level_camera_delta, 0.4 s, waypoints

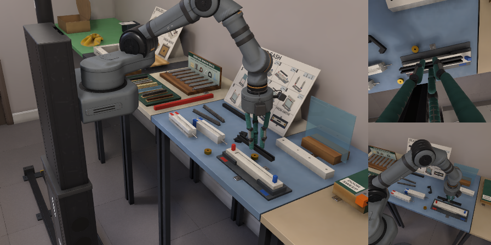R 254 665 1151, 9 100 3, 86 -6 -51, 24. Base. Camera 769, 1 45 89, 100 -1 0

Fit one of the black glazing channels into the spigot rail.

R493538472495501512476 B500500500
